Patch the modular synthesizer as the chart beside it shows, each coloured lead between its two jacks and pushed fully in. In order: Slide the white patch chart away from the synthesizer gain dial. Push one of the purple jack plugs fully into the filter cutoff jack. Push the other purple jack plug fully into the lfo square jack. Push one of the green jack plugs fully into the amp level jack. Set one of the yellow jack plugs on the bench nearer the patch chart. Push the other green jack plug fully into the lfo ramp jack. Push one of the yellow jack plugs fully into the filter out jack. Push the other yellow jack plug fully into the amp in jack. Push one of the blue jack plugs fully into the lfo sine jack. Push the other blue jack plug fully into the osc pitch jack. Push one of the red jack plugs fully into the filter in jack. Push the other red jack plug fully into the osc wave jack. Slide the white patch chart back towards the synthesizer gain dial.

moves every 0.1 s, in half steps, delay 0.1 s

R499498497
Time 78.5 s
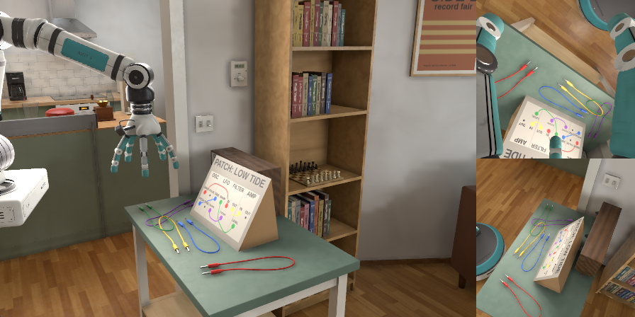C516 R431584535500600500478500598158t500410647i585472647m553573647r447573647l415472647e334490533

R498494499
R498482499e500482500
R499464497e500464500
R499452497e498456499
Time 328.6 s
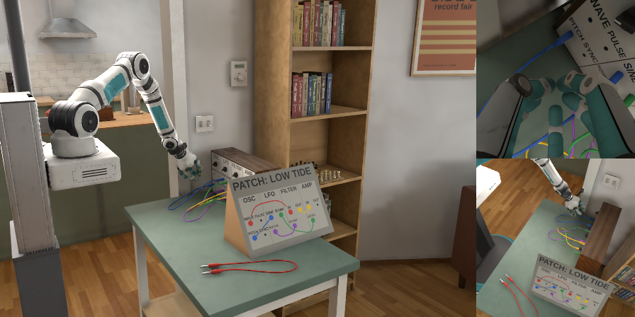C516 R446651718537581546562515423021t500486647i515495646m509513647r484521647l475492647e401517634

R495484425484468508500
R498488422485468507500
R500492418485468507500
R500496416487466508500
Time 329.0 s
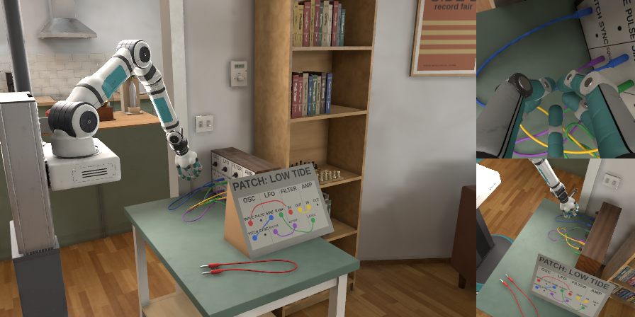C516 R445647703523588542578509439021t500486647i515495646m509513647r485521647l475492647e405507625

R503498415490466507500
R505498415492466507500
R505500415492464507500
R507502413494464505500
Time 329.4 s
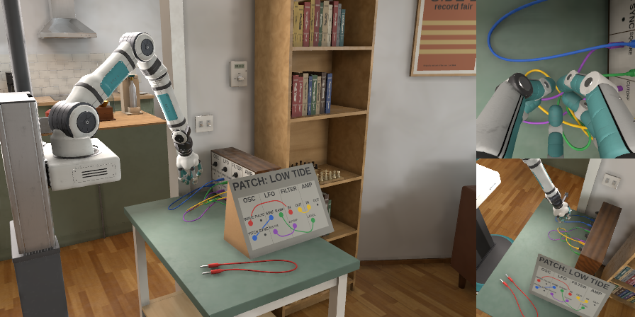C516 R445646685508592539591509460021t500486647i515495646m509513647r485521647l475492647e411501617

R509504413496464505500
R509506410496464505500
R509506410498464503500
R509506410498466503500
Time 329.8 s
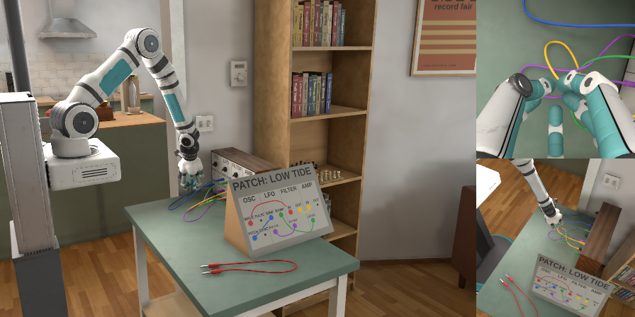C516 R447647666494593536598511486021t500486647i515495646m509513647r485521647l475492647e418499609

R509508410499466504500
R509510410500464503500
R509512410500464503500
R509510410500464503500
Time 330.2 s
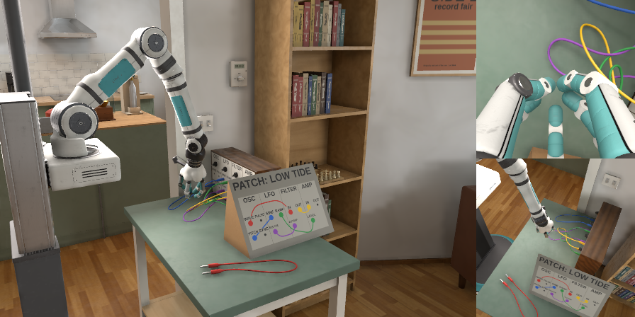C516 R449649647483593533598513513021t500486647i515495646m509513647r485521647l475492647e425499600

R512510409502464504500
R513512411502466504500
R516512410503466502500
R518512411503464502500
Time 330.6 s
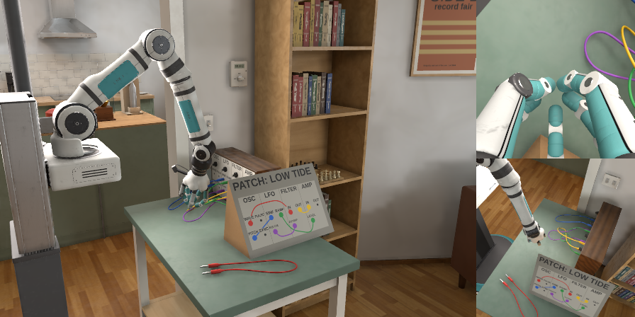C516 R451652627472592528591515539021t500486647i515495646m509513647r485521647l475492647e433501591

R519512413503464502500
R521514414503464502500
R526514417503464502500
R529514420502464504500
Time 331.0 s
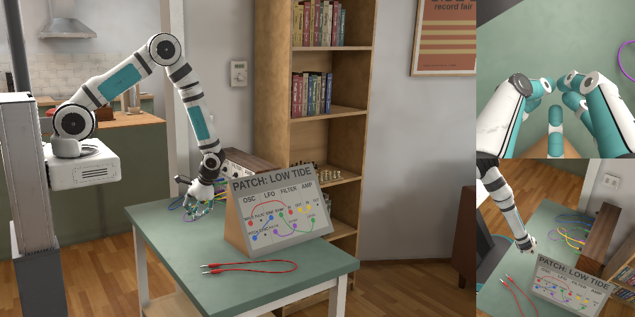C516 R456655606463590522575515565021t500486647i515495646m509513647r485521647l475492647e442506579

R532514422502464504500
R534514423502466504500
R536514427502466504500
R541514431500464503500
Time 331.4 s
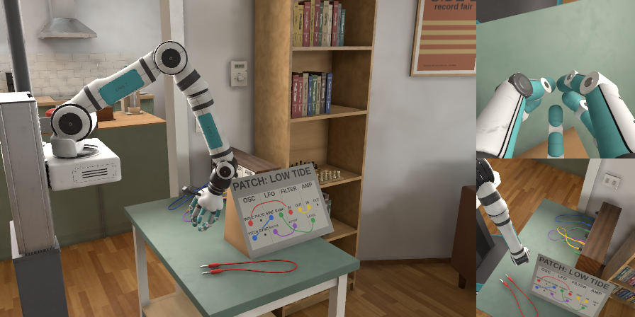C516 R462658591456589514557515581021t500486647i515495646m509513647r485521647l475492647e446511573

R545514431500464503500
R547512433502464504500
R548512434501464506500
R550512435499464504500
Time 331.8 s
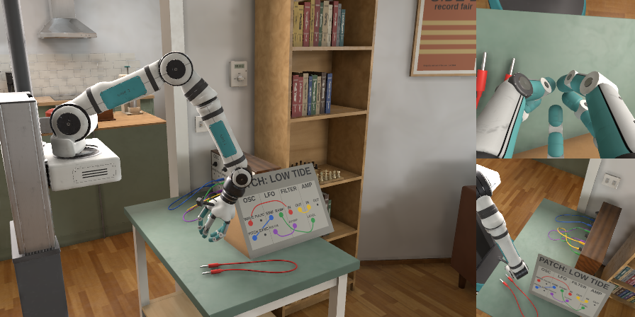C516 R472661575451587503533515593021t500486647i515495646m509513647r485521647l475492647e452519568

R549512439499466504500
R543510445498470503500
R535508456498476503500
R525506469498482503500
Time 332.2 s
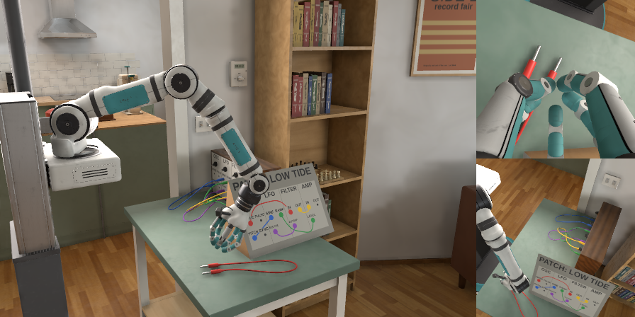C516 R483664561448585490508516598021t500486647i515495646m509513647r485521647l475492647e456528564

R514504481499488502500
R504500491
hold
hold
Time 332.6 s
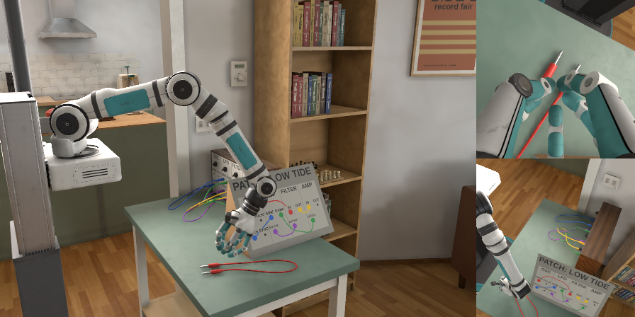C516 R487665556447584485498516599021t500486647i515495646m509513647r485521647l475492647e457532563

hold
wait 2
R499500502
hold
hold
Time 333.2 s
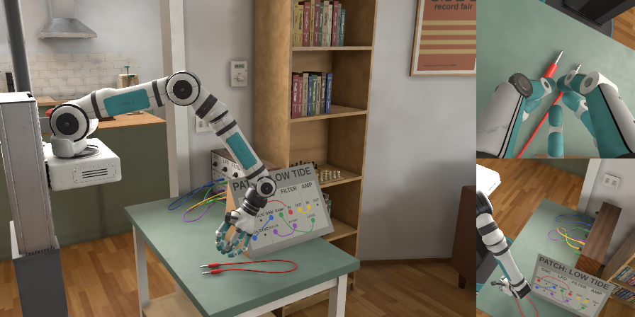C516 R487665556448584485498517599021t500486647i515495646m509513647r485521647l475492647e457533563

hold
R478514493
R457530488
R455540487
R464544488498500499500
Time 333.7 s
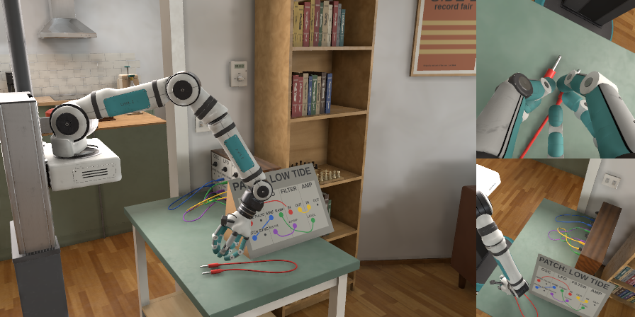C516 R482669555447584485498517599021t500486647i515495646m509513647r485521647l475492647e457533562

R473542493
R485534497
R494524498
R497516498
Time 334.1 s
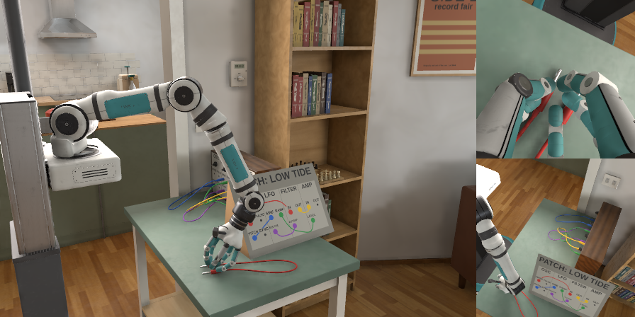C516 R477678553448584484498517598021t500486647i515495646m509513647r485521647l475492647e458537562

R502508494500496500500
R505502489500494500500
R506498485500492500500
R510498480500490500500
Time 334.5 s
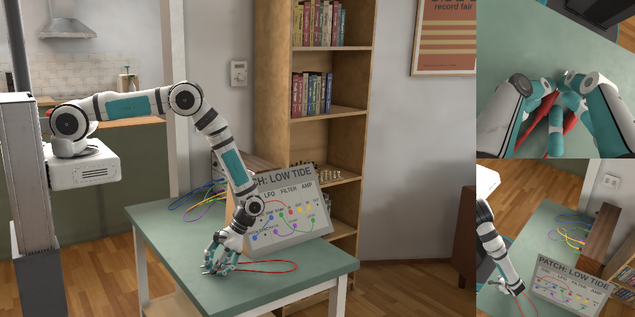C516 R478680552448584483496517598021t500486647i515495646m509513647r485521647l475492647e459540561

R514498471500486500500
R518498466500484500500
R519498464500482500500
R520498465501482498500
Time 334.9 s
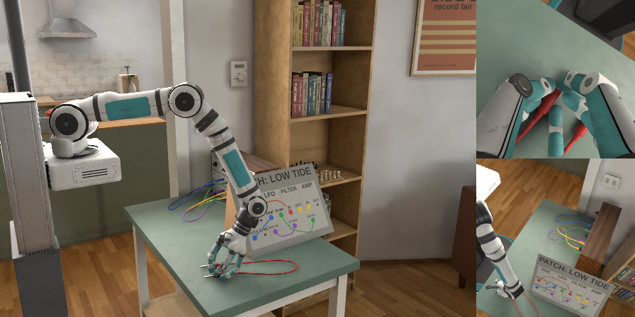C516 R481680546449584478486517598021t500486647i515495646m509513647r485521647l475492647e459541560

R519498467500482497500
R518498466498482499500
R518498466500484500500
R515498469500486500500
